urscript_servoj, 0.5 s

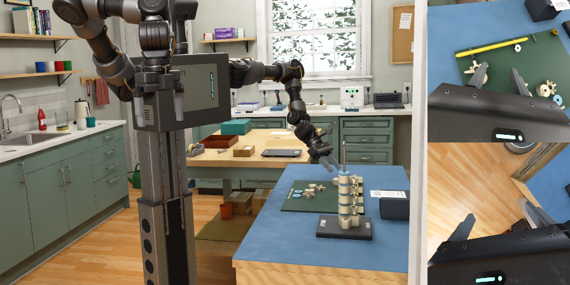R joints -32 138 34 104 -70 36 138, 480 -412 431, 0 0 -100, 0 100 0, 110. L joints 59 93 -126 116 24 -21 -100, 355 550 92, 71 1 -71, 2 -100 1, 50. Torso joints 915. Base. Camera 1450 -1097 577, -74 65 -18, 67 74 -5
servoj([-0.5577, 2.4172, 0.5967, 1.8181, -1.2256, 0.6266, 2.4136]) # right
rq_move(0) # right
servoj([1.0380, 1.6303, -2.2073, 2.0286, 0.4122, -0.3752, -1.7476]) # left
rq_move(140) # left
set_torso([0.915])
set_base([0.000, 0.000, 0.0000])

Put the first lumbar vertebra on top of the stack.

servoj([-0.5585, 2.4162, 0.5963, 1.8189, -1.2249, 0.6249, 2.4138]) # right
servoj([0.8467, 1.6414, -2.1305, 1.9089, 0.5122, -0.2393, -1.7253]) # left
set_base([0.000, 0.000, 0.0004])
